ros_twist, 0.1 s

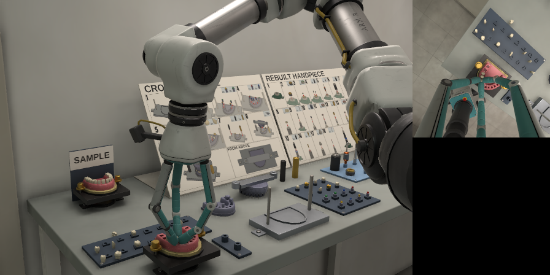R 390 -316 68, 7 -6 -100, -75 -66 -1, 3, tips 0 -9 199, 7 6 200, -4 3 199. Base. Camera 390 366 417, -6 -97 -25, -100 6 1

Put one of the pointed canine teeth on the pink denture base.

twist: {linear: {x: 0.000, y: 0.000, z: 0.000}, angular: {x: 0.00, y: 0.00, z: 0.00}}
gripper: {position: 0.003}
thumb: {thumb_x: 0.000, thumb_y: -0.015, thumb_z: 0.005}
index: {index_x: 0.021, index_y: 0.011, index_z: 0.005}
middle: {middle_x: -0.010, middle_y: 0.005, middle_z: 0.000}
cmd_vel: {linear: {x: 0.000, y: 0.000}, angular: {z: 0.00}}
